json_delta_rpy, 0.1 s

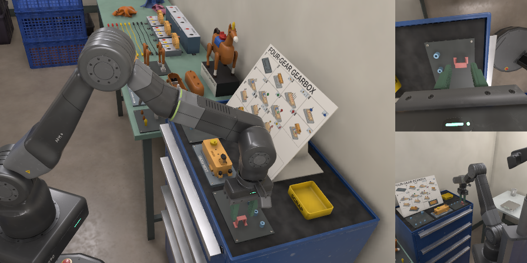R 645 134 55, 0 0 -100, -82 -57 0, 39. Base. Camera 658 -455 771, -20 76 -62, 95 29 6

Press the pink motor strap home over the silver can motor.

{"arm": {"position": {"x": 0.6, "y": -0.3, "z": -2.6}, "rotation": {"roll": 0.0, "pitch": -0.2, "yaw": -0.5}}}
